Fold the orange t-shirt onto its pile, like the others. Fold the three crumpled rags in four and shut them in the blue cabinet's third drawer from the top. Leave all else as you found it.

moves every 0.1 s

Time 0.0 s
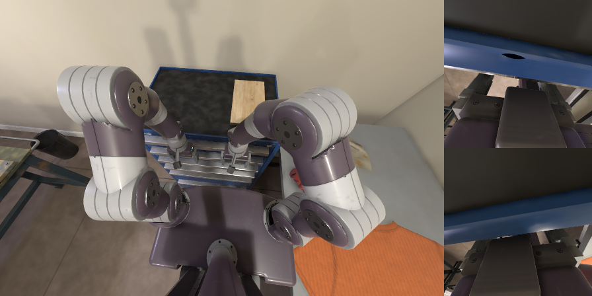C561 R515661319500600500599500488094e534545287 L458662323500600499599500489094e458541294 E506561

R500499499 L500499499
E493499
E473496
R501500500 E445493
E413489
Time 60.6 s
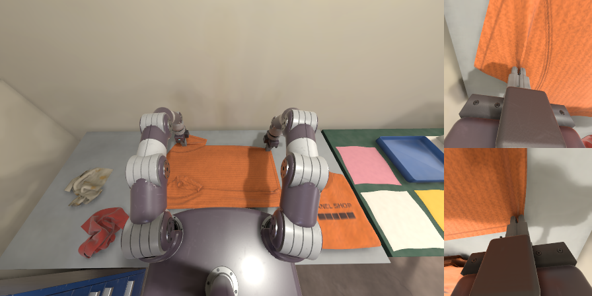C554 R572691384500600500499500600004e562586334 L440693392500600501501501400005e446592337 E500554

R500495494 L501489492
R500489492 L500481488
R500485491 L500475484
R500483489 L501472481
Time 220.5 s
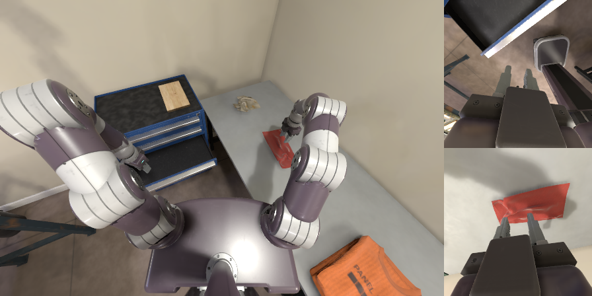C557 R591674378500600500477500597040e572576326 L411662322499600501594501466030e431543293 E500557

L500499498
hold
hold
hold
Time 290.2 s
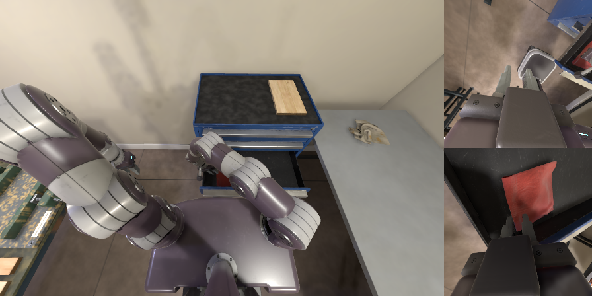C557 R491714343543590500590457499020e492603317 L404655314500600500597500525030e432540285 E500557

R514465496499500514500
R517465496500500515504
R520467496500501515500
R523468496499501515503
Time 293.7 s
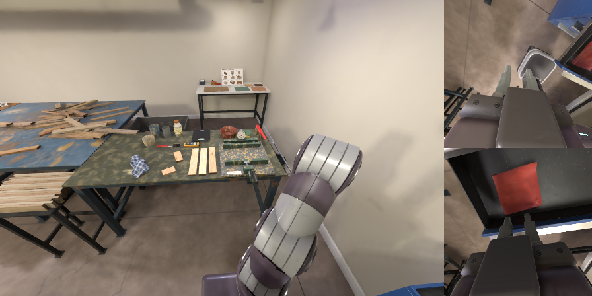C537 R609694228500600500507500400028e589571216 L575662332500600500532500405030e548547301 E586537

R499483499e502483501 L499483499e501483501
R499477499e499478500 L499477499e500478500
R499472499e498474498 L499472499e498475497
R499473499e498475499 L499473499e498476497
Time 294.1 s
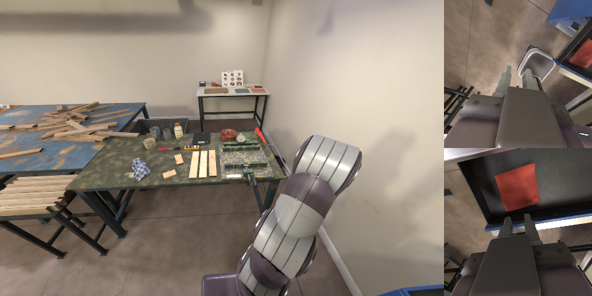C537 R609694228500600500507500400028e588570216 L575661332500600500532500405030e547546301 E586537

R500475499e499476499 L499474499e499477498
R500477499e500478500 L499477499e500478500
R500478499e500479500 L499478499e500478500
R499479499e500480500 L499479499e501479500
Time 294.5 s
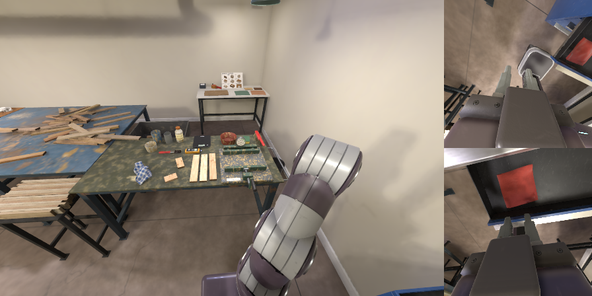C537 R610693228500600500507500400028e588571216 L575660332500600500532500405030e547547300 E586537

R499479499e501480500 L499479499e500479500
R499479499e501479501 L499478498e500479500
R499478499e500479500 L499477498e500478500
R499478499e500479500 L499477499e500478500
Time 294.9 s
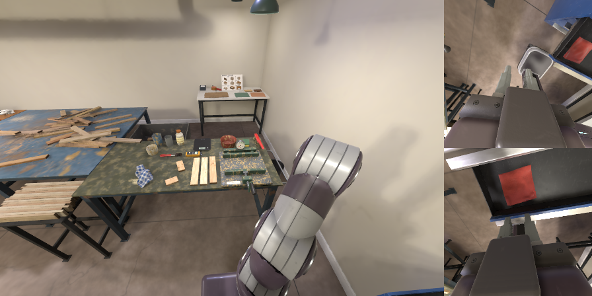C537 R610693228500600500507500400028e588571216 L575660332500600500532500405030e547547300 E586537

R499479499e501480501 L499479499e501479501
R499484499e503484502 L499484499e504481504
R499491499e503490502 L499491499e503488504
hold
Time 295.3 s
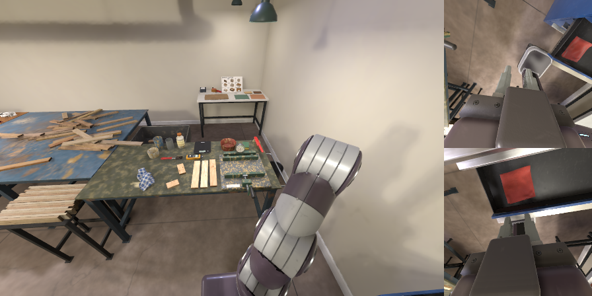C537 R610695228500600500507500400028e589573216 L575662332500600500532500405030e548548302 E586537

hold
hold
hold
hold
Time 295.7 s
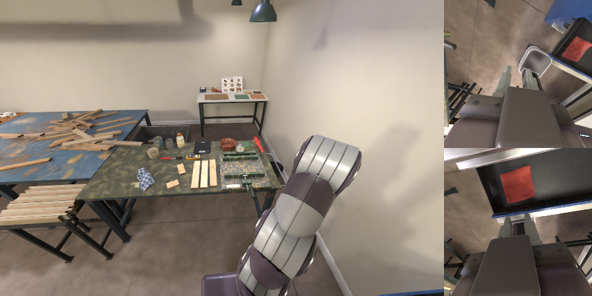C537 R609695228500600500507500400028e589572216 L575662332500600500532500405030e548548301 E586537

B498501502
B494505509
B487512518
R497498501 B479518528
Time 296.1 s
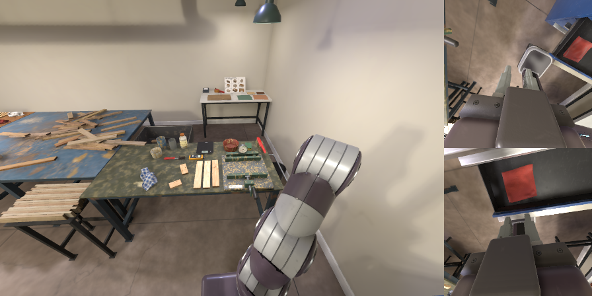C537 R609695229500600500507500400028e587572218 L574662332500600500532500405030e546548303 E586537

B471524537
B465528545
B459532552
B454536559
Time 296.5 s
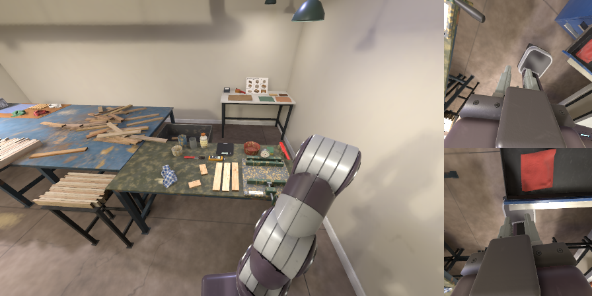C537 R609695228500600500507500400028e588572216 L574662332500600500532500405030e547548301 E586537

B450539564
B446541569
B444542571
B444543571
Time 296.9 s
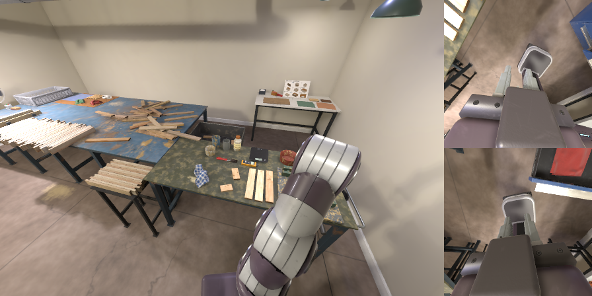C537 R609695228500600500507500400028e588572216 L574662331500600500532500405030e547548301 E586537

B443544573
B444542571
B446540568
B450538563
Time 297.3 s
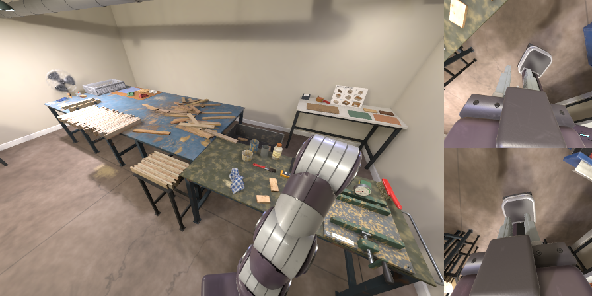C537 R609695228500600500507500400028e586572219 L575662331500600500532500405030e543547303 E586537

B455535558
B460532552
B467527544
B474522535
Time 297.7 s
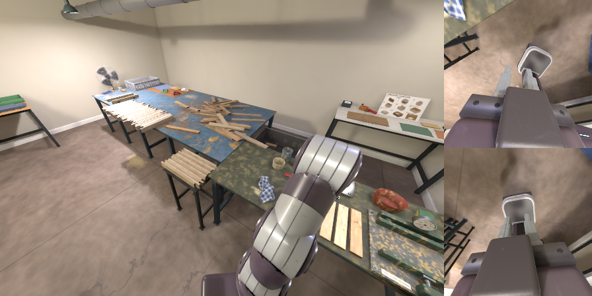C537 R610695227500600500507500400028e590572215 L575662331500600500532499405030e549547300 E586537

B481516526
B487510516
B495505507
B502504505
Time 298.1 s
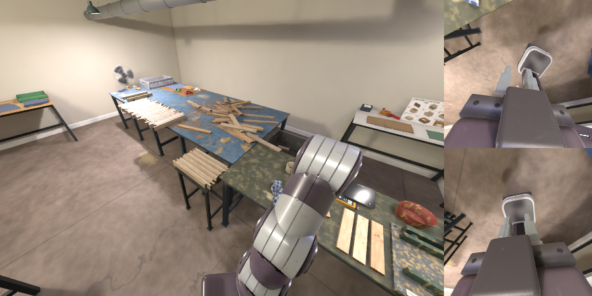C537 R610695227500600500507500400028e590572215 L575662331500600500532500405030e549547300 E586537

B507509510
B511517518
B516525526
B521532534
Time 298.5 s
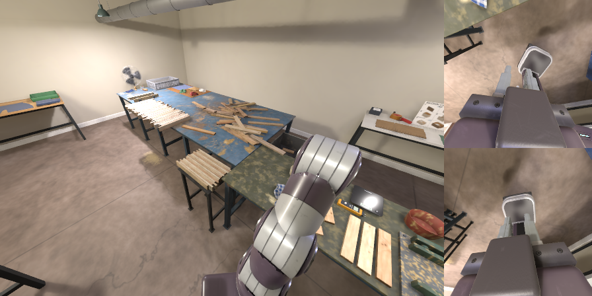C537 R610695229500600500507500400028e589572218 L575662332500600500532500405030e548548303 E586537

B524538540
B527544546
B530548551
B533552556
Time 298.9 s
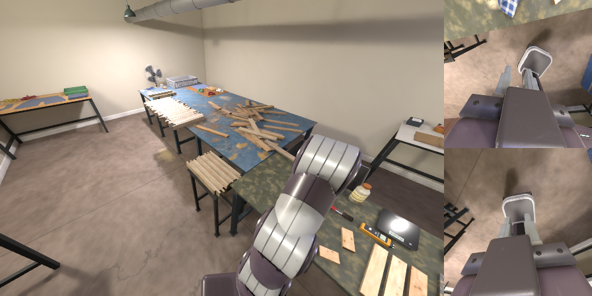C537 R610695228500600500507500400028e589572217 L575662332500600500532500405030e548548302 E586537

B535556559
B536559562
B537562564
B537563565
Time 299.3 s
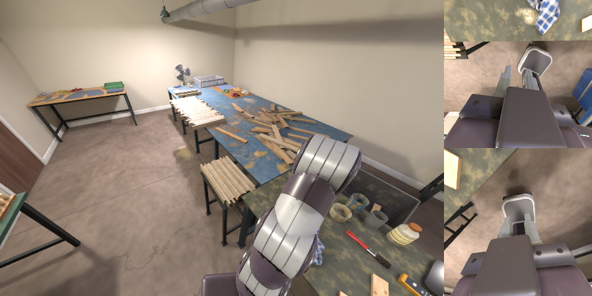C537 R609695228500600500507500400028e588572217 L575662332500600500532500405030e547548302 E586537

B537562565
B536560563
B536559562
B533555558
